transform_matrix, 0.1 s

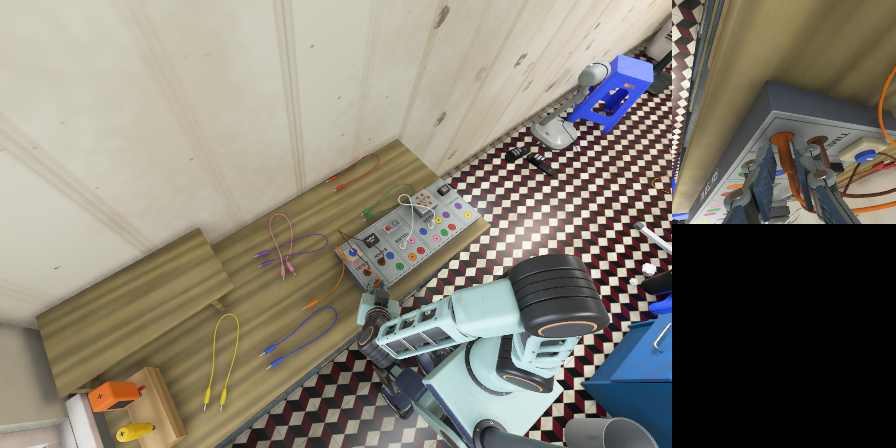R 372 108 66, 46 -53 -71, 76 66 1, 20. Base. Camera 248 396 952, 36 -30 -88, -58 -81 4
matrix: -0.463 0.756 0.464 0.372 0.541 0.655 -0.527 0.108 -0.702 0.007 -0.712 0.066; gripper: 0.020
base: 0.000 0.000 0.000

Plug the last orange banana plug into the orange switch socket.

matrix: -0.465 0.755 0.462 0.372 0.541 0.655 -0.527 0.108 -0.701 0.005 -0.713 0.066; gripper: 0.019
